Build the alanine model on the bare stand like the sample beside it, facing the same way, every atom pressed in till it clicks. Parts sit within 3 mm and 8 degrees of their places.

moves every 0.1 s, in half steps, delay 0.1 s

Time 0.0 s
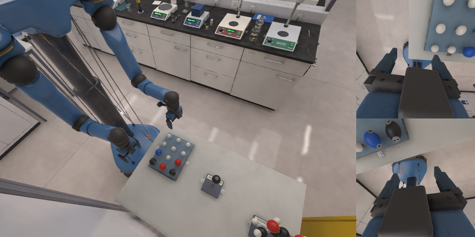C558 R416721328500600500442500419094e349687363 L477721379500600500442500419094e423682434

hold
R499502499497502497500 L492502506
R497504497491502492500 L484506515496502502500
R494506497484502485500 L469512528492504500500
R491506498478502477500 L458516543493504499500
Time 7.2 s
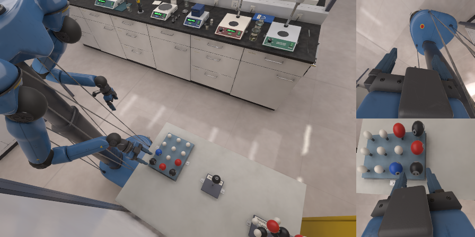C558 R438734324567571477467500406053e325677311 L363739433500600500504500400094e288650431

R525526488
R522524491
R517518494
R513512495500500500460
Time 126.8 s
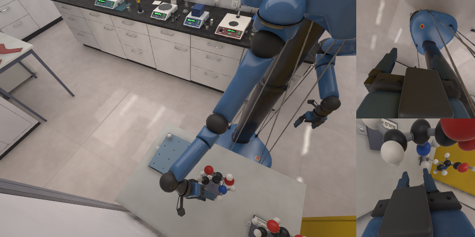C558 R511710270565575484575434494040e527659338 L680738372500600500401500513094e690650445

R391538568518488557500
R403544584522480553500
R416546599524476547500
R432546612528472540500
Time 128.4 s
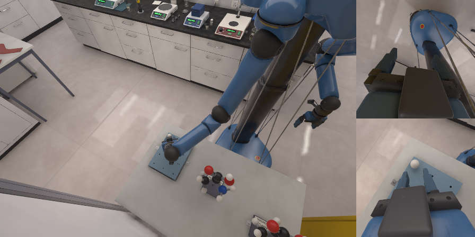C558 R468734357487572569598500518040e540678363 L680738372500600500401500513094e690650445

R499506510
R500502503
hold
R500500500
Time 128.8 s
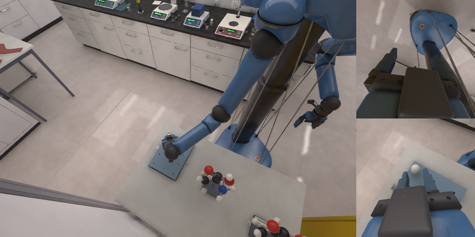C558 R467735360487571569598500519040e540679363 L680739372500600500401500513094e691650445

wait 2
R498512511501500499500
R495522523
R495526526
R497524524
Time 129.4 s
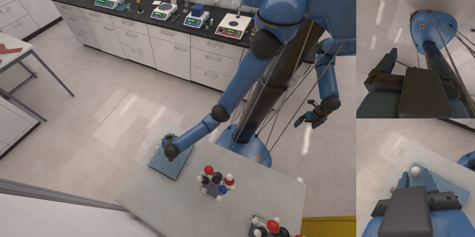C558 R467739363487570570598499518040e539679364 L680739372500600500401500513094e691650445

R495518520
R496512513500500500461
R499506504
R501502501
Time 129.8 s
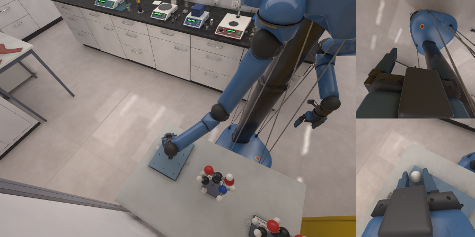C558 R466742366487570570598499518038e539679365 L680739372500600500401500513094e690650445

hold
hold
hold
R500498500
R500490500
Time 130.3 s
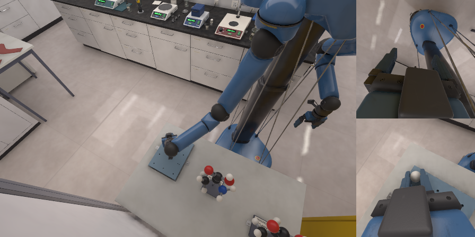C558 R466742366487571570598500518026e539679365 L680739372500600500401500513094e691650445

R500482500
R500472500
R498464496497500500500
R499470472483506498500
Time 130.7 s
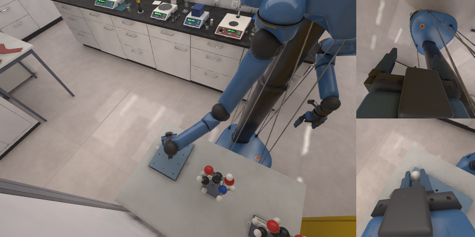C558 R466736366487571569598500519026e541680366 L680739372500600500401500513094e691650445

R498484443467512494500
R506496426456516489500
R521502419447520484500
R538508415441524478500
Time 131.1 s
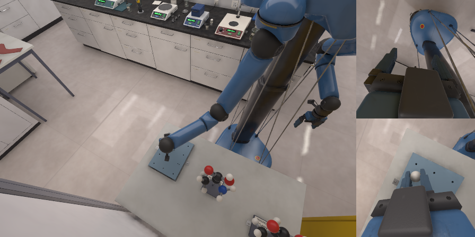C558 R469735349503592539600495505026e537678365 L680739372500600500401500513094e691650445

R556512416438524473500
R575514425441526467500
R588512431443528461500
R599510437445528457500
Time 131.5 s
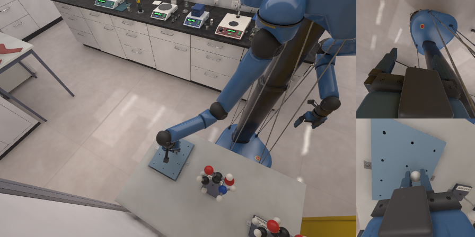C558 R482737334526596500596474494026e539680369 L680739372500600500401500513094e691650445

R608508442447526454500
R611500448450526451500
R613492452453528448500
R612484456454528447500
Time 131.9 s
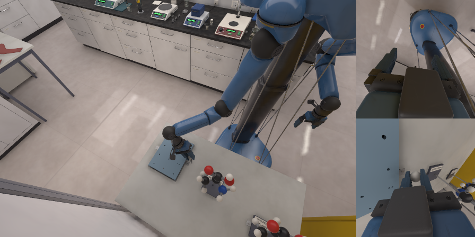C558 R509737321555570454576435493026e548684376 L680738372500600500401500513094e690650445

R607478458454528447500
R600470462457530446500
R591462464458530445500
R579456467458530445500
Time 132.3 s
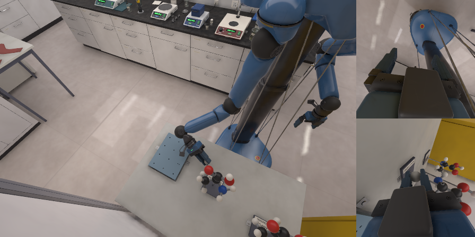C558 R527731313562532428549413503026e562687382 L680739372500600500401500513094e690650445

R567452469458530445500
R551450471460532444500
R534450472463532446500
R513456471466530455500
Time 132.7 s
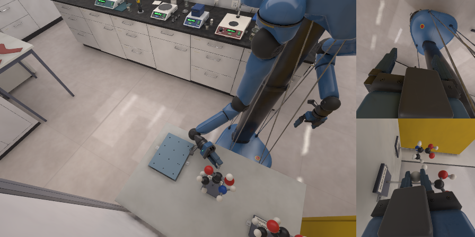C558 R539720307547485413514404524026e574688386 L680739372500600500401500513094e691650445

R497466470473526464500
R489476471484516477500
R485484472493508490500
R489490479497504497500
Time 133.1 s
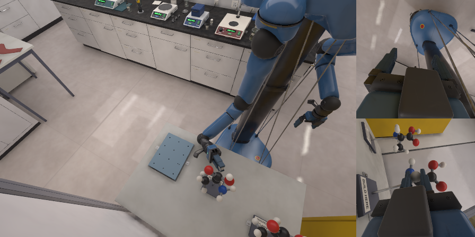C558 R537714300530465411501407537026e574688387 L680739372500600500401500513094e691650445

R495494490
R498498496
hold
hold
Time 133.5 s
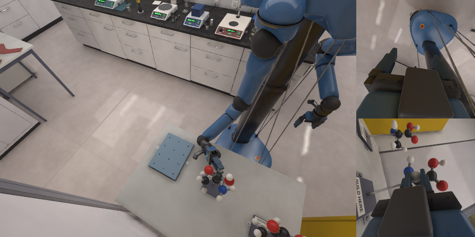C558 R536713299529465411501407537026e574688386 L680739372500600500401500513094e690650445

hold
hold
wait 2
R497498497
R495496493500498500500
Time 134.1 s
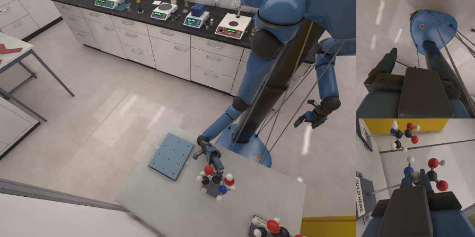C558 R536713299529465411501407537026e574688386 L680739372500600500401500513094e691650445

R493496490
R494496489
R495496490
R497496492
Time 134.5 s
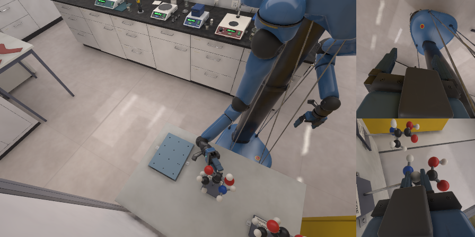C558 R535712296530465411501407537026e572688385 L680738372500600500401500513094e691650445

hold
hold
hold
R495496493
R491494486
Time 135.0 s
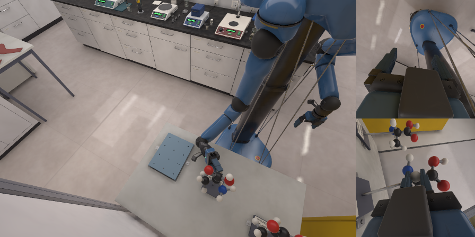C558 R534712296530465411501407537026e571688385 L680739372500600500401500513094e691650445

R489492482
R486490476
R485488472
R485488472
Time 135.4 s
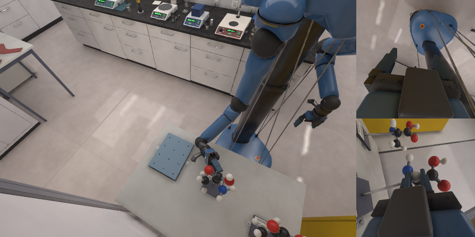C558 R534712295531465412500407537026e570688384 L680738372500600499401500513094e691650445

hold
hold
R489492482
R495494490
R497496494
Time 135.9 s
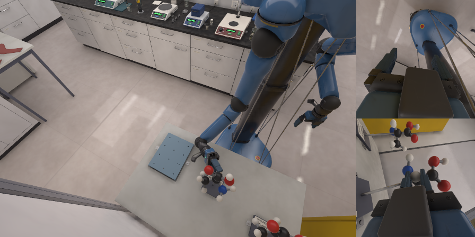C558 R534712295532465412500407537026e570688384 L680738372500600499401500513094e690650445

R500498497500504500514
R500498497
R500498497500502500500
hold
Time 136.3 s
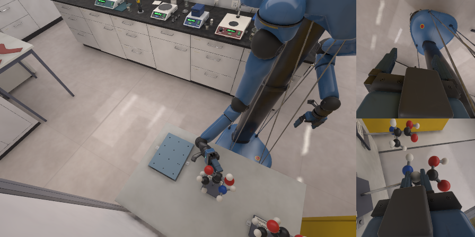C558 R534712295531465412500407537026e571688384 L680739372500600500401500513094e690650445

hold
hold
R499502501
R497502506
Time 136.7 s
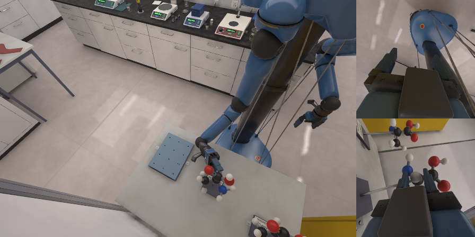C558 R534712295530465411501407537040e571688385 L680739372500600500401500513094e690650445

R496504513
R494508521
R488510530
R479506540506500503500
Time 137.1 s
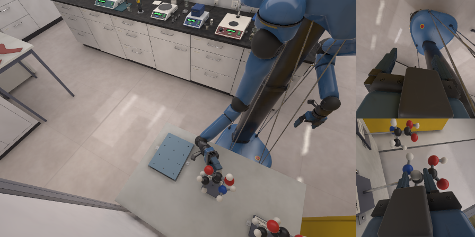C558 R533713299530465411501407537040e571688385 L680739372500600500401500513094e691650445

R469500551512502505500
R457488561516504506500
R446474567519508509540
R436460566518510513540
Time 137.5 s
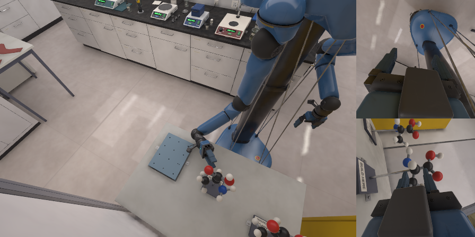C558 R525712311529475408505404528040e575688386 L680739372500600500401500513094e690650445

R433452566515508516540
R439454560512506519540
R448460553511506521540
R463470540509506517532
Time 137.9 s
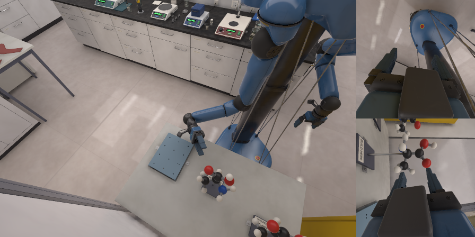C558 R511703325526489404520403516070e573688386 L680739372500600500401500513094e691650445

R480480528508504512500
R492490514
hold
hold
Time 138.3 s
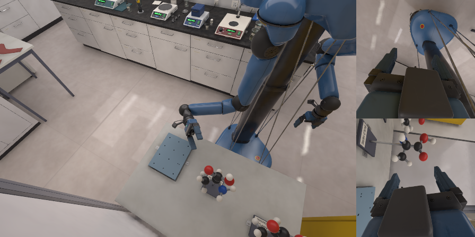C558 R507699330524496403527404511094e572688386 L680739372500600500401500513094e691650445

hold
hold
hold
hold
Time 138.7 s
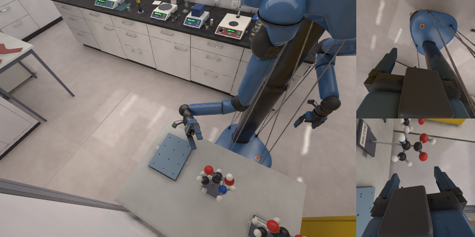C558 R507699330524495403527404511094e572688386 L680739372500600500401500513094e691650445

hold
hold
hold
hold
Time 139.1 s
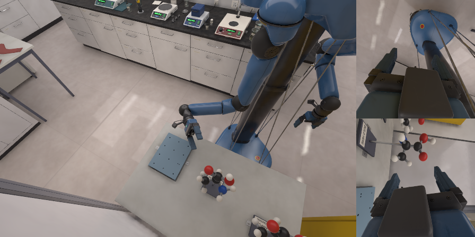C558 R507699330524495403527404511094e572688386 L680739372500600500401500513094e691650445

done
